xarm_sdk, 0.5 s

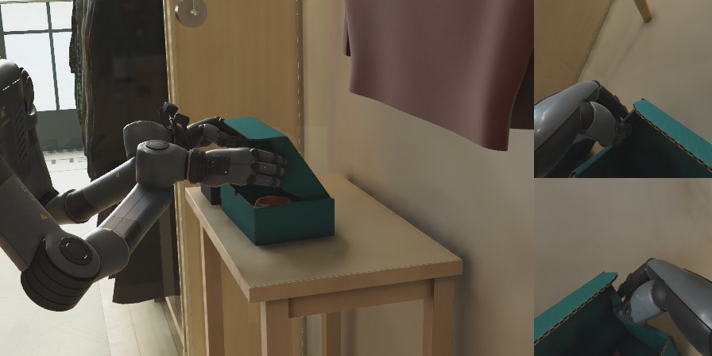R 604 -32 145, 80 51 -32, 58 -78 21, 4, tips 18 38 123, 25 62 126, 6 54 126, -13 54 120. L 564 179 149, 92 -23 -31, -30 -93 -21, 2, tips 18 -42 122, 25 -63 127, 6 -58 126, -13 -50 120. Base. Camera 461 -1446 511, 9 96 -26, 99 -10 -3
right.set_servo_cartesian([603.7, -32.5, 145.0, 147.2, -67.3, 67.4])
right.set_gripper_position(36)
right.move_thumb(17.7, 37.9, 123.5)
right.move_index(24.8, 62.3, 126.2)
right.move_middle(5.6, 54.5, 125.9)
right.move_ring(-13.2, 54.2, 119.9)
left.set_servo_cartesian([564.2, 179.1, 148.9, -146.4, -67.9, -49.4])
left.set_gripper_position(19)
left.move_thumb(18.3, -41.9, 122.4)
left.move_index(24.9, -62.8, 126.6)
left.move_middle(5.6, -58.2, 126.1)
left.move_ring(-12.8, -50.1, 120.4)
base.move(0.0, 0.0, 0.0)

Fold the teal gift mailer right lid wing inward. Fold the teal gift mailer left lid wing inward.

right.set_servo_cartesian([593.5, -34.3, 117.5, 134.0, -69.1, 81.4])
right.set_gripper_position(0)
right.move_thumb(15.4, 44.3, 121.1)
right.move_index(23.8, 51.2, 123.2)
right.move_middle(5.6, 49.0, 123.8)
left.set_servo_cartesian([555.2, 178.3, 119.5, -134.4, -69.8, -62.5])
left.set_gripper_position(0)
left.move_thumb(18.7, -52.5, 118.2)
left.move_index(24.0, -47.3, 122.3)
left.move_middle(5.6, -51.6, 123.2)
left.move_ring(-13.3, -50.7, 119.9)
